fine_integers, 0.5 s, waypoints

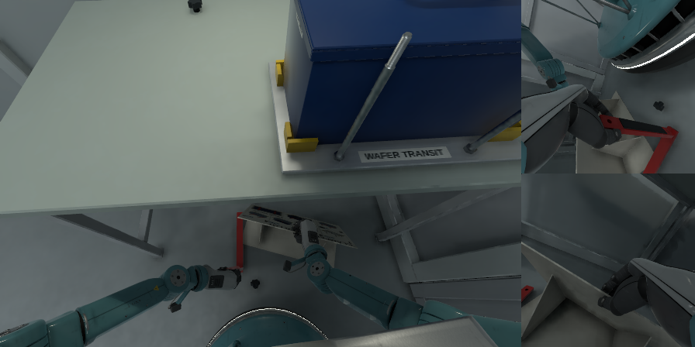R 460 -161 246, 33 20 -92, 91 -34 25, 0, tips 15 39 124, 22 51 125, 3 53 124. L 357 77 248, 37 -17 -91, 34 94 -4, 12, tips 16 -28 124, 16 -65 125, 7 -45 62. Base. Head -8 62. Camera 281 -9 1046, 47 -6 -88, -14 -99 0
46012,-16089,24618,24775,17819,6105,0,1502,3878,12355,2170,5090,12503,321,5298,12406,35672,7740,24847,4578,26903,-1570,1215,1559,-2766,12393,1569,-6474,12507,664,-4489,6216,0,0,0,-1376,10822

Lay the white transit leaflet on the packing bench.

46128,-15104,24516,24834,17976,6130,47,1905,6613,11021,1944,3314,11630,505,4528,12020,35705,7907,24593,4586,26912,-1503,0,1728,-4459,11897,1744,-4915,11996,664,-4492,6209,-3,-2,-1,-1354,10816
